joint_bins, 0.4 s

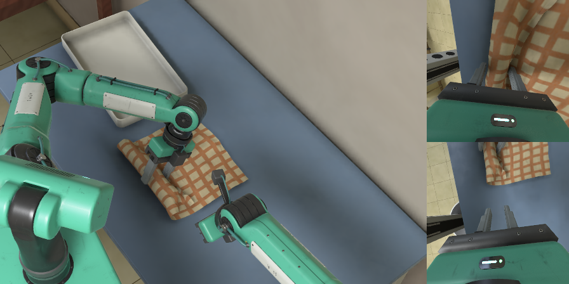R joints 97 18 -103 115 -89 48 0, 422 112 126, -6 49 -87, 99 12 0, 29. L joints 41 62 -51 115 92 -109 147, 393 336 29, -46 -7 -89, 88 11 -46, 54. Torso joints 637. Camera 9 -555 1503, 31 50 -81, 88 -47 4

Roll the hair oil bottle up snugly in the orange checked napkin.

128 128 128 128 128 128 128 68 129 129 127 129 127 130 128 126 128
